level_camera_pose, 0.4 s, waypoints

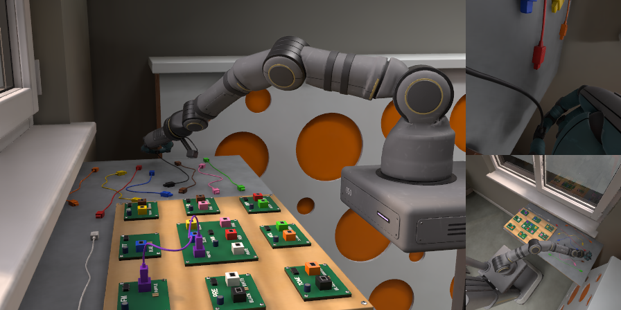R -209 302 1396, -7 58 81, -100 0 -8, 3, tips 15 27 90, 16 49 92, 5 38 53. Base. Camera 1133, 0 22 98, 100 1 0
R448576599493558581400500492003t500500500i500500500m500500500 B500500500

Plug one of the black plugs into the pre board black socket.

R448575599493559581400500492000t501503499i501496498
